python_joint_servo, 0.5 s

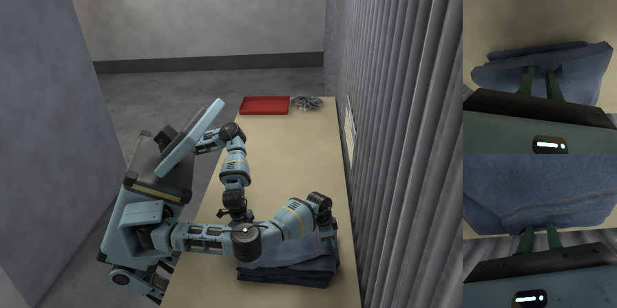R joints 120 22 -91 56 82 -80 40, 707 -205 92, 22 -2 -98, 8 100 0, 25. L joints 140 -9 -108 97 96 -63 68, 395 -144 85, 17 -12 -98, 59 80 1, 25. Torso joints 365. Base. Camera 396 -1110 1127, -2 84 -54, 99 -4 -10
right.servo_j([2.100, 0.383, -1.584, 0.982, 1.438, -1.395, 0.693])
right.gripper.move(0.025)
left.servo_j([2.440, -0.163, -1.882, 1.693, 1.673, -1.102, 1.193])
left.gripper.move(0.025)
torso.move(0.365)
base.move(0.000, 0.000, 0.000)

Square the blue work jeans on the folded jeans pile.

right.servo_j([2.092, 0.379, -1.585, 0.971, 1.434, -1.387, 0.686])
left.servo_j([2.433, -0.167, -1.887, 1.686, 1.668, -1.099, 1.191])
